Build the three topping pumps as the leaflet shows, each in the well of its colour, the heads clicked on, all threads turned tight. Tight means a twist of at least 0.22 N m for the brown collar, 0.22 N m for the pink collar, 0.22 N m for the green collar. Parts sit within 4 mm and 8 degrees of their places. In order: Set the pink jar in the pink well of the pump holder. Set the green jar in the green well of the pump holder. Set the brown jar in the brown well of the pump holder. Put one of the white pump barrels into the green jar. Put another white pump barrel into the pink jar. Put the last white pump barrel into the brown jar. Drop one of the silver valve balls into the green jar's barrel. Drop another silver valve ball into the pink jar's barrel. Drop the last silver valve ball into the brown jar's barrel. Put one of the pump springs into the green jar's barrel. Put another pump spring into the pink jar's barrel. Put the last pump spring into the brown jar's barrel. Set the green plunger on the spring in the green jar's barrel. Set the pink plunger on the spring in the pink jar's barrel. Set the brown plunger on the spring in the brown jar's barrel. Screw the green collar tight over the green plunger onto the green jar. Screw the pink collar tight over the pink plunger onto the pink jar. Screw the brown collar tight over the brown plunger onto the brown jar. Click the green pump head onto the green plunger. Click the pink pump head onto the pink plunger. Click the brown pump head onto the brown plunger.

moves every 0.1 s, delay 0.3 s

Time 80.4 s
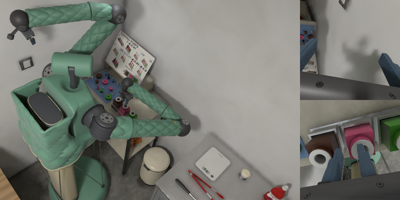C550 R507897567500600499569500427026e602848483 L361746548482583553432450554110e479711574

R465499545
R466499544
R465499545
R465498545
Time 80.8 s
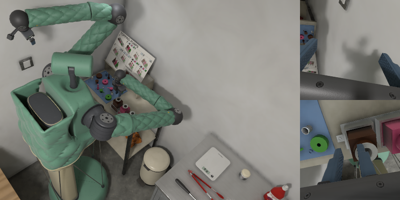C550 R491898587500600499569500427026e589850511 L361746548482583553432450554110e479711574

R465498544
R466499543
R467504543
R468510541e464507533
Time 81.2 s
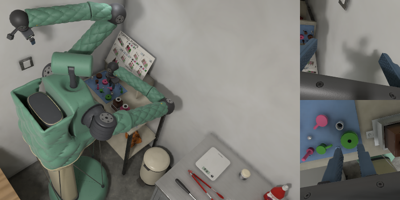C550 R476897606500600499569499427026e575850531 L361746548482583553432450554110e479711574

R474523533e468514524
R481534524e475518514
R491536513e485518505
R496531505e491517499
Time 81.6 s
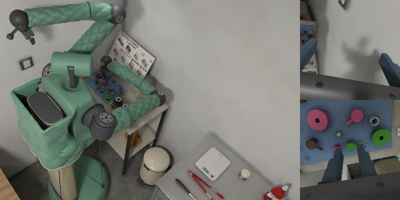C550 R462903623500600499569499427026e560852545 L360746548482583553432450554110e479711574

R499522500
R500513498
R500505498
hold
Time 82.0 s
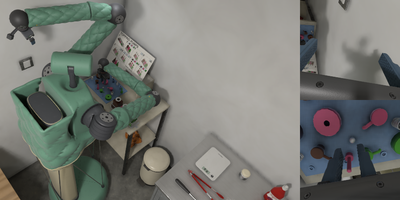C550 R460916627500600500569500427026e555858546 L361746548482583553432450554110e480711573

hold
R500499499
hold
hold
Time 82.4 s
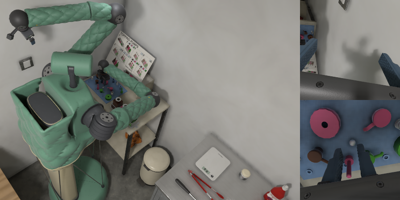C550 R460918626500600500569500427026e555859545 L360746548482583553432450554110e479711574

R501498498
R501498497
hold
hold
R500500498
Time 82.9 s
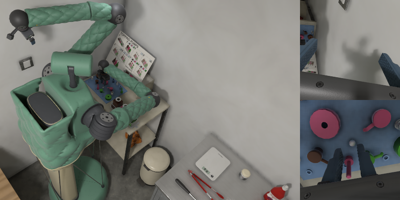C550 R460918626500600500569500427026e556859545 L361746548482583553432450554110e479711574

R500505497
R500511496
R500518496
R500521497
R500519497
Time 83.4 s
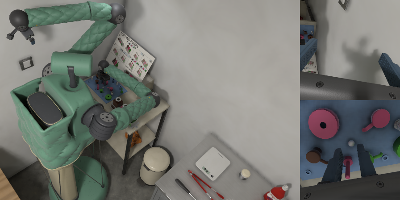C550 R460919626500600500569500427026e556860544 L360746548482583553432450554110e479711574

R500513498
hold
R500500499
hold
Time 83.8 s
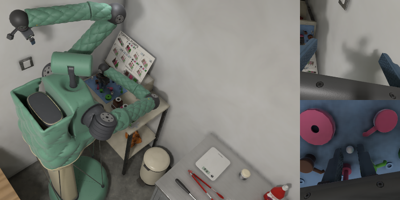C550 R460927625500600500569500427026e555863543 L361746548482583553432450554110e479711574

R500499499500500500485
hold
hold
hold
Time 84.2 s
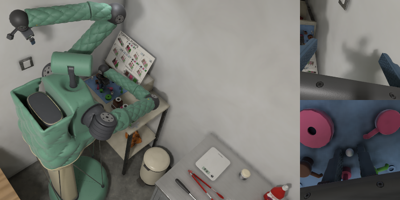C550 R460929625500600500569500427026e555864543 L360746548482583553432450554110e479711574

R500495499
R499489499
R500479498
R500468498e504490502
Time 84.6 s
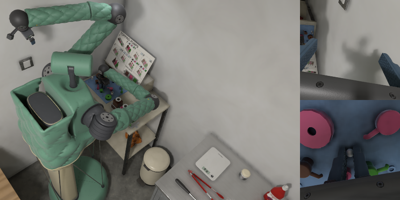C550 R460928625500600500569500427013e555864543 L361746548482583553432450554110e479711574

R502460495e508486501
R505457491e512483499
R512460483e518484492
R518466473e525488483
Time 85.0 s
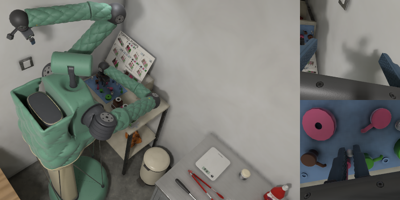C550 R460917624500600500569500427013e557859544 L360746548482583553432450554110e479711574

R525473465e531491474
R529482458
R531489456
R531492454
